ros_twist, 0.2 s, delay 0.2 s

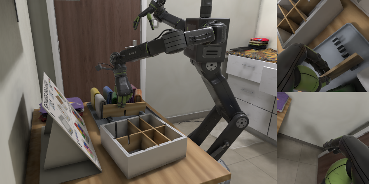R 364 -188 425, 0 0 -100, 100 0 0, 96, tips 15 -12 123, 21 106 124, 4 106 125, -13 107 122, -28 104 102. L 527 318 85, 7 -23 -97, 31 -92 24, 1, tips 15 -38 124, 23 -54 125, 7 -54 125, -10 -41 57, -22 -41 52. Base. Camera 507 1311 488, -7 -94 -32, -100 7 0

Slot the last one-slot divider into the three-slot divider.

right_twist: {linear: {x: 0.000, y: -0.005, z: -0.001}, angular: {x: 0.00, y: 0.00, z: 0.00}}
right_gripper: {position: 0.096}
right_thumb: {thumb_x: 0.000, thumb_y: 0.000, thumb_z: 0.000}
right_index: {index_x: 0.000, index_y: 0.000, index_z: 0.000}
right_middle: {middle_x: 0.000, middle_y: 0.000, middle_z: 0.000}
right_ring: {ring_x: 0.000, ring_y: 0.000, ring_z: 0.000}
right_little: {little_x: 0.000, little_y: 0.000, little_z: 0.000}
left_twist: {linear: {x: -0.007, y: 0.076, z: 0.166}, angular: {x: 0.43, y: 0.12, z: -0.46}}
left_gripper: {position: 0.000}
left_thumb: {thumb_x: 0.000, thumb_y: 0.000, thumb_z: 0.000}
left_index: {index_x: 0.000, index_y: 0.000, index_z: 0.000}
left_middle: {middle_x: 0.000, middle_y: 0.000, middle_z: 0.000}
left_ring: {ring_x: 0.000, ring_y: 0.000, ring_z: 0.000}
left_little: {little_x: 0.000, little_y: 0.000, little_z: 0.000}
cmd_vel: {linear: {x: 0.000, y: 0.000}, angular: {z: 0.00}}
